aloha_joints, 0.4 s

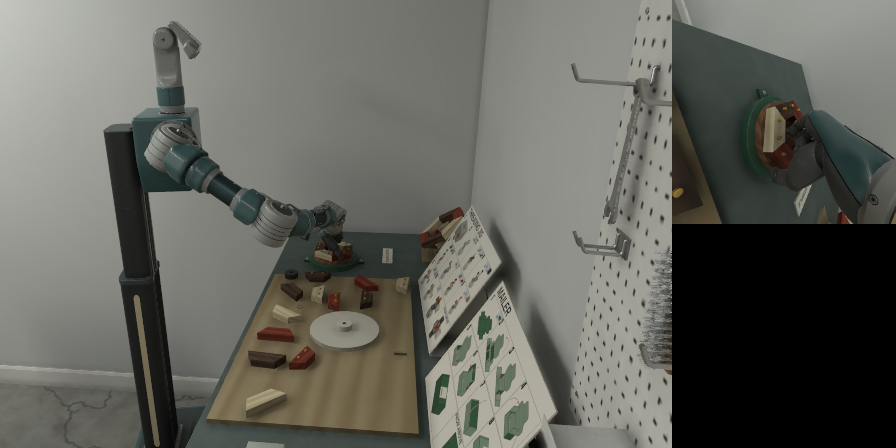R joints 58 28 -84 85 84 -40 -69, 533 68 911, 38 11 -92, -30 95 -1, 28, tips 14 17 124, 15 77 125, 7 43 69, -10 41 60, -22 40 54. Torso joints 834. Base. Camera 328 -1614 1648, 11 93 -35, 99 -12 0
[1.007, 0.481, -1.465, 1.484, 1.464, -0.703, -1.199, 0.29, 0.014, 0.017, 0.124, 0.015, 0.077, 0.125, 0.007, 0.043, 0.069, -0.010, 0.041, 0.060, -0.022, 0.040, 0.054, 0.834, 0.000, 0.000, 0.000]

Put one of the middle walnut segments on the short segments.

[1.027, 0.524, -1.460, 1.564, 1.428, -0.716, -1.118, 0.30, 0.014, 0.016, 0.124, 0.015, 0.078, 0.125, 0.007, 0.043, 0.073, -0.010, 0.041, 0.065, -0.021, 0.039, 0.060, 0.834, 0.000, 0.000, 0.000]
